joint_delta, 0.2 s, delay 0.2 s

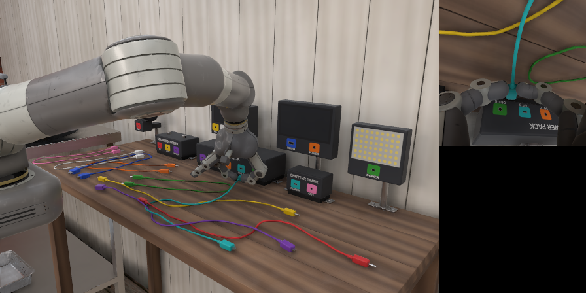R joints 77 74 85 109 -94 69 -99, 624 -145 38, 31 19 -93, -34 94 8, 9, tips 0 -18 157, 30 126 156, 0 15 160, -30 123 159. Torso joints 718. Base. Camera -116 -783 392, 70 67 -25, 69 -72 0

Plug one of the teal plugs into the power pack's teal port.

R501495511506496509516491t500511494i500501499m500481490r500503497 T501 B500500500
